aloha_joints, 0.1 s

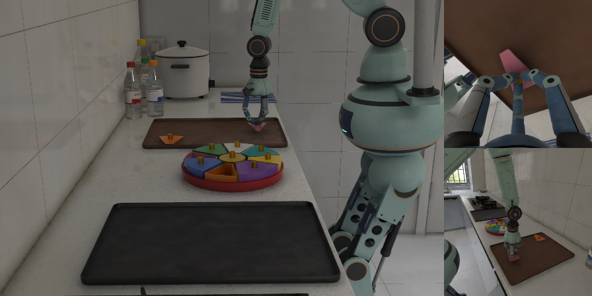R joints 11 35 127 4 13 46, 373 -72 47, 1 0 -100, 50 -86 1, 9, tips 0 -9 146, 12 7 146, -12 7 146. Torso joints 315. Base. Camera 495 1697 514, 0 -95 -30, -100 0 -1
[0.185, 0.619, 2.212, 0.065, 0.221, 0.796, 0.06, 0.000, -0.009, 0.146, 0.012, 0.007, 0.146, -0.012, 0.007, 0.146, 0.315, 0.000, 0.000, 0.000]

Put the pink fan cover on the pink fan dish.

[0.139, 0.526, 2.199, 0.027, 0.335, 0.819, 0.17, 0.000, 0.016, 0.128, -0.020, -0.012, 0.119, 0.020, -0.011, 0.120, 0.315, 0.000, 0.000, 0.000]
